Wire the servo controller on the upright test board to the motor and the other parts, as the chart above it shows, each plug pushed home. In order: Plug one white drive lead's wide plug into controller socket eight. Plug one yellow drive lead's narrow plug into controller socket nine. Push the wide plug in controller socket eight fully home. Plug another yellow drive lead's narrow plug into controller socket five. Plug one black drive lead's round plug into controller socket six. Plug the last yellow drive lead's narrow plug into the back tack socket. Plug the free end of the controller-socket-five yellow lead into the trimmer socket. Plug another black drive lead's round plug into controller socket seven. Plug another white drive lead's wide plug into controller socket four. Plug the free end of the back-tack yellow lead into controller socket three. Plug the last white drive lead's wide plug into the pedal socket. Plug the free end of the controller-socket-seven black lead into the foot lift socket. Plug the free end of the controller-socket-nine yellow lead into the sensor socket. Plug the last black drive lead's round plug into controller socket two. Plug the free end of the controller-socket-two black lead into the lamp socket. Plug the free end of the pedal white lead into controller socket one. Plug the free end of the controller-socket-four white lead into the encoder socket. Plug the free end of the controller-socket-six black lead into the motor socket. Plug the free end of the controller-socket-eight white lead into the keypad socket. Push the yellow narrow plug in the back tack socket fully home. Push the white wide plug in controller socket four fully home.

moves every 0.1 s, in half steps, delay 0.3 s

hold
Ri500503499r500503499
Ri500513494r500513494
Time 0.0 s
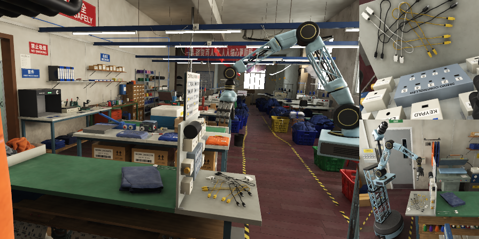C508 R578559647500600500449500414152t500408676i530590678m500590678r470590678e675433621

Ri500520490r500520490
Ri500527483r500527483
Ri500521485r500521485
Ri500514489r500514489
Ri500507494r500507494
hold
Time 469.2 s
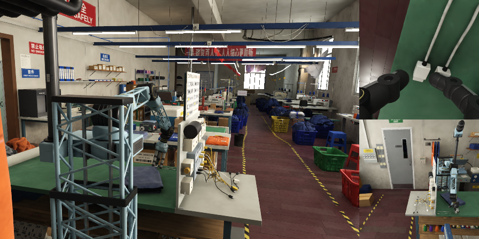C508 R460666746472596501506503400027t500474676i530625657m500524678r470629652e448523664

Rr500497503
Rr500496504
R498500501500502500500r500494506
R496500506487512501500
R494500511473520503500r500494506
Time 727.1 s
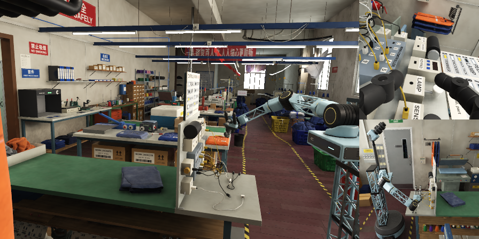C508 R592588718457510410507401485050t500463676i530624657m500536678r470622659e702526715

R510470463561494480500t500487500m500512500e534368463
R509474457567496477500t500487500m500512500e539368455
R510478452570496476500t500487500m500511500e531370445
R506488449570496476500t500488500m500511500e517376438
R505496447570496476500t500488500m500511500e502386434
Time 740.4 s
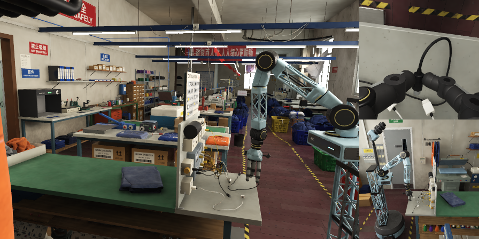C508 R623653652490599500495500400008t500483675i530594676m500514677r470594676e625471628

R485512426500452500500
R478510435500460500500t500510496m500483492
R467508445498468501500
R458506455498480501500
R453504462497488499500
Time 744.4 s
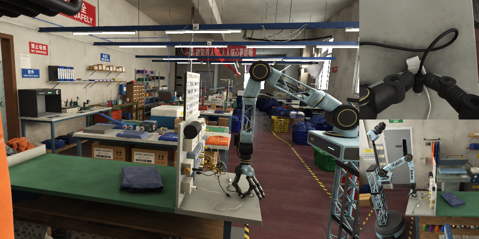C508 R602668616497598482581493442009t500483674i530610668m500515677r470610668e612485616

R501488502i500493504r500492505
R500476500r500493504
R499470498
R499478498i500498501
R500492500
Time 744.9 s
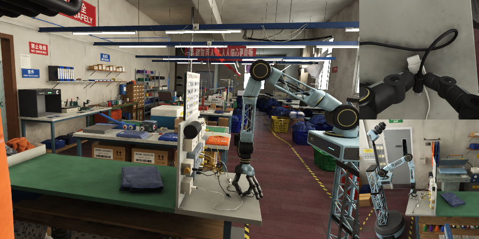C508 R602665617496598483581493442009t500483674i530600674m500515677r470599675e613482615

hold
hold
hold
hold
hold
hold
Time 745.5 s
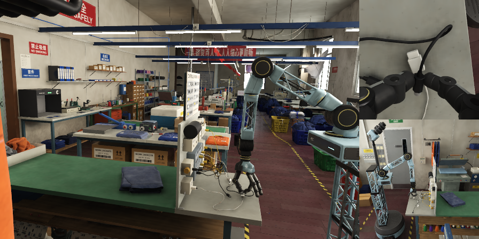C508 R602663616497598483581493442009t500483674i530598675m500515677r470597676e615480613

hold
hold
hold
hold
hold
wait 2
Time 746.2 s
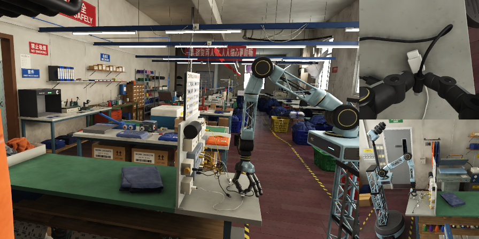C508 R602663616497598483581493442009t500483674i530598675m500515677r470597676e615480613

hold
hold
hold
hold
hold
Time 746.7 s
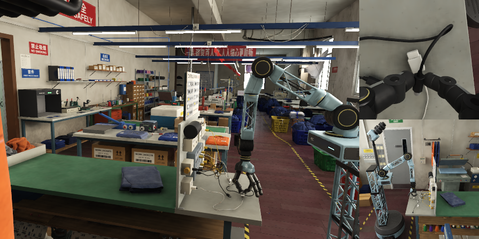C508 R602663616497598483581493442009t500483674i530598675m500515677r470597676e615480613

hold
hold
hold
hold
hold
hold
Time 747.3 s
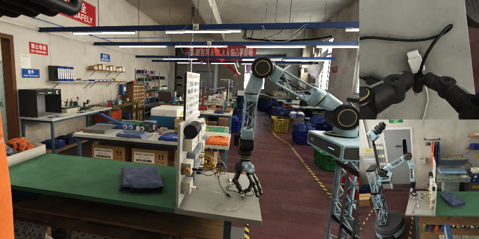C508 R602663616497598483581493442009t500482674i530598675m500515677r470597676e615480613

hold
hold
hold
hold
hold
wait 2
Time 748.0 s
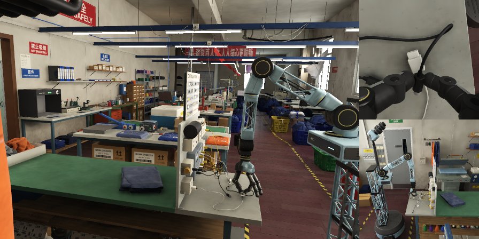C508 R602663616497598483581493442009t500482674i530598675m500515677r470597676e615480613

hold
hold
hold
hold
hold
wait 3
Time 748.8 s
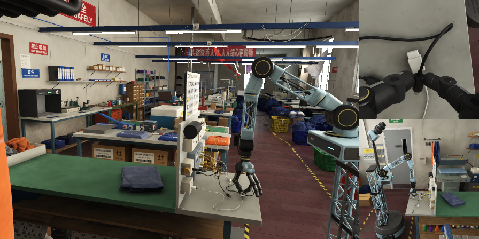C508 R602663616497598483581493442009t500482674i530598675m500515677r470597676e615480613

hold
hold
hold
hold
hold
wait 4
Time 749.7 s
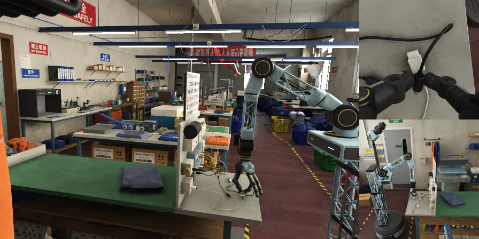C508 R602663616497598483581493442009t500482674i530598675m500515677r470597676e615480613

hold
hold
hold
hold
hold
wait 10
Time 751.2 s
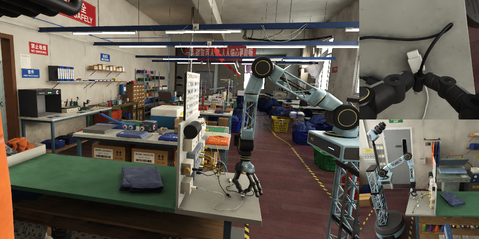C508 R602663616497598483581493442009t500483674i530598675m500515677r470597676e615480613

hold
hold
hold
hold
hold
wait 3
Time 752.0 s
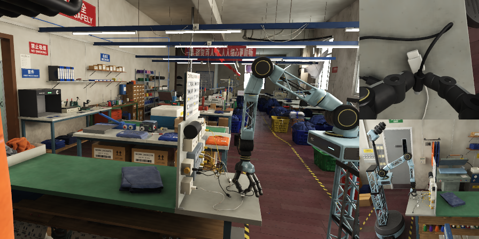C508 R602663616497598483581493442009t500483674i530598675m500515677r470597676e615480613

hold
hold
hold
hold
hold
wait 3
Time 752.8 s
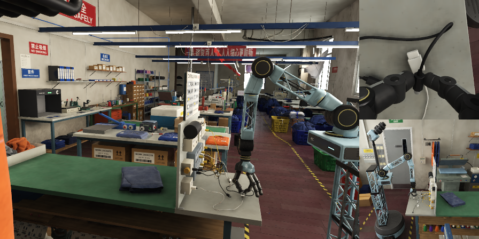C508 R602663616497598483581493442009t500483674i530598675m500515677r470597676e615480613

R498488501506506504500
R498478501510512507500
R500470500511516506500
R498470501513518505500
R496470500516518506500e505474411
R496468500517520508500e506476404
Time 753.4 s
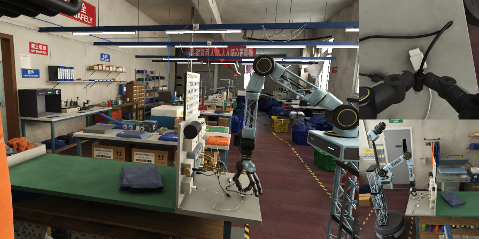C508 R602660617493599487578498437009t500483674i530598675m500515677r470597676e617477614

R495460502518524507500e514472402
R489448505522530506500e526462395
R485442505522536506500e534460404
R475432509517542504500e545448454
R464422518510546502500e552438510
